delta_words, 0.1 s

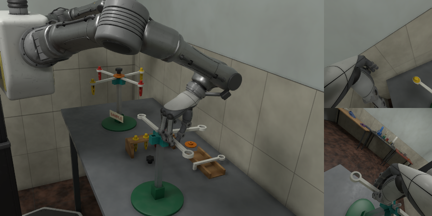R 57 424 767, -6 100 -3, -87 -7 -48, 7, tips 17 38 134, 26 61 135, 7 61 135, -11 47 60. L -162 274 1639, 0 100 0, -80 0 -60, 104, tips 9 10 133, 25 -112 135, 7 -113 135, -11 -113 131. Base. Camera 705, 2 39 92, 100 -5 0

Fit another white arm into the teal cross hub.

R right 1 down 5 near 1 tipnear 1 ccw 1 tipleft 2 close 7t496521492i498489496m499491495r500499500 L right 0 tipaway 0 B500500500
